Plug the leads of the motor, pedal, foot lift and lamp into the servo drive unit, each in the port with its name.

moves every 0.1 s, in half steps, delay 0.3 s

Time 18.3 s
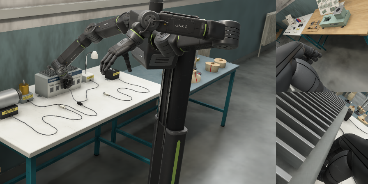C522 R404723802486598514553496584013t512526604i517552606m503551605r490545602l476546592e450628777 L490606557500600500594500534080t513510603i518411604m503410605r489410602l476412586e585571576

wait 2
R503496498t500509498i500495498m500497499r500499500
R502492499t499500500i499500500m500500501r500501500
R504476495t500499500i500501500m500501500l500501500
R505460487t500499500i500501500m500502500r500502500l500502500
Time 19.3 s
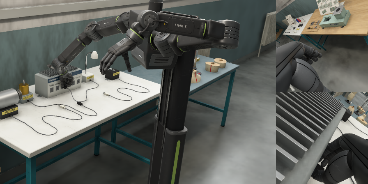C522 R405720800486598514553496585015t513525604i518553606m503553606r490546602l476547592e451625780 L490606557500600500594500534080t513510603i518411604m503410605r489410602l476412586e585571577

R510524404498514501500e461502442
R520544416498516501500r500504500l501506500e468522439
R534566440498516504500e483540446
R550576463497516502500i500500499
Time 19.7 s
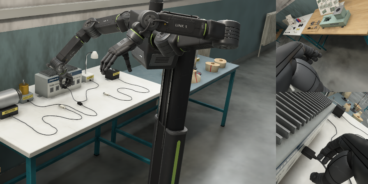C522 R405717785485598514558497582031t513518604i518562606m503561606r490560602l476560592e445621775 L490606556500600500594500534080t513510603i518411604m503410605r489410602l476412586e585571576

R570566486497514502500
R587544499498514501500
R591524496
R584512484498504501500
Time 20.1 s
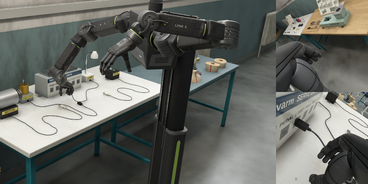C522 R411728774485598514565499576033t513516604i518562605m503562606r490562602l477564592e444628768 L490606556500600500594500534080t513510603i518411604m503410605r489410602l476412586e586571577

R570506472
R555502467
R540502470
R527502476
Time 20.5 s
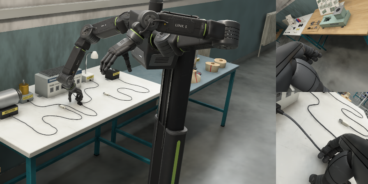C522 R425733773485598515569500572033t513516604i518562605m503562606r490562602l477564592e446628772 L490606557500600500594500534080t513510603i518411604m503410605r489410602l476412586e586571577

R517502486
R508500494
hold
hold
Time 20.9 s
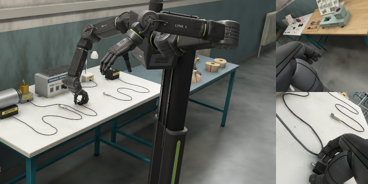C522 R433734767485598514569500572033t513516604i518562605m503562605r490562602l477564592e447628772 L490606556500600500594500534080t513510603i518411604m503410605r489410602l476412586e585571576

hold
Rt500505501i500496501m500495500r500495500l500497500
hold
Rt499505500i500496500m500495500r500495500l500497500
Rt499506500i500494500m500495500r500494500l500496500
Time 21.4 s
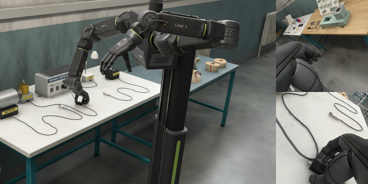C522 R434734766485598514569500572033t513516604i518562605m503562605r490562602l477564592e447628772 L490606556500600500594500534080t513510603i518411604m503410605r489410602l476412586e585571577

Rt500506500i500493500m500495500r500495500
Rt500505500m500495500r500494500l500496500
Rt500506500i500493500m500495500r500494500l500495500
Rt500503499i500497499m500499500r500494500l500494500
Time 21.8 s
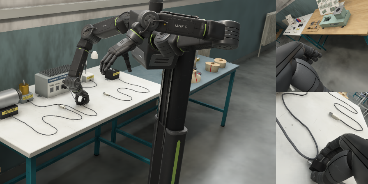C522 R434734766485598514569500572020t512523605i518556606m503556605r490555602l477560592e447628772 L490606556500600500594500534080t513510603i518411604m503410605r489410602l476412586e585571577

Rt501510497i500495498m500498499l500492500
Rt502517494i499492497m500497498
Rt502520493i499490497m500495498
Rr500497499
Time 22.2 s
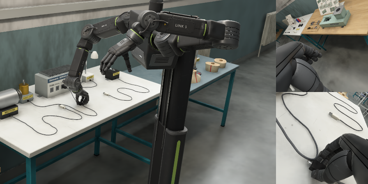C522 R434734766485598514569500572015t512525605i518552606m503553606r490548603l477554592e447628772 L490606556500600500594500534080t513510603i518411604m503410605r489410602l476412586e585571577

R501486502i500488496m500494498l500499500
R499460503r500496498
R498432518500496500500r500497499
R502414542502492499500
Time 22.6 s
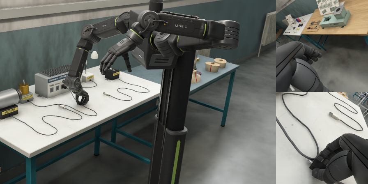C522 R434734766485598514569500572013t513527604i517553606m503553605r489547602l477549592e447628772 L490606556500600500594500534080t513510603i518411604m503410605r489410602l476412586e585571577

R508422572503488498500
R513446600503488498500
R513470619503486498500
R512486627503486498500
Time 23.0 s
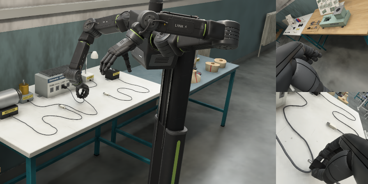C522 R434721771485598514567500574013t513527605i518553606m503552605r489546602l477548592e448621779 L490606556500600500594500534080t513510603i518411604m503410605r489410602l476412586e585571577

R503496626503486498500
R487506620503488498500t500518494m501495498r501499499
R472512604502490499500
R466516579
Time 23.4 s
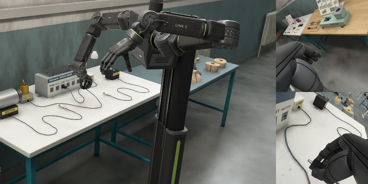C522 R436716794485598514559497580013t513527605i518553606m503552605r489546602l477548592e459612793 L490606557500600500594500534080t513510603i518411604m503410605r489410602l476412586e585571576

R472512551
hold
R496502508
hold
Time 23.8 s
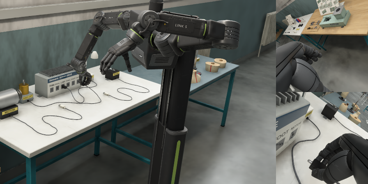C522 R431719809486598514556496583013t513527605i518552606m504552605r490547602l477548592e461613794 L490606557500600500594500534080t513510603i518411604m503410605r489410602l476412586e585571576

hold
hold
hold
R491504508
